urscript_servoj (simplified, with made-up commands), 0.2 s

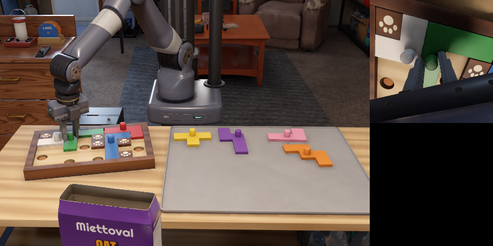R joints 32 46 70 -8 66 109, 488 -303 910, -9 -9 -99, -67 74 0, 27. Torso joints 479. Base. Camera 1693 95 1548, -90 -3 -44, -3 100 -1
servoj([0.5624, 0.8057, 1.2264, -0.1411, 1.1436, 1.9041])
rq_move(193)
set_torso([0.479])
set_base([0.000, 0.000, 0.0000])

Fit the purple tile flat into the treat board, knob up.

servoj([0.5613, 0.7955, 1.2250, -0.1408, 1.1549, 1.9030])
rq_move(177)
set_base([0.000, 0.000, -0.0001])
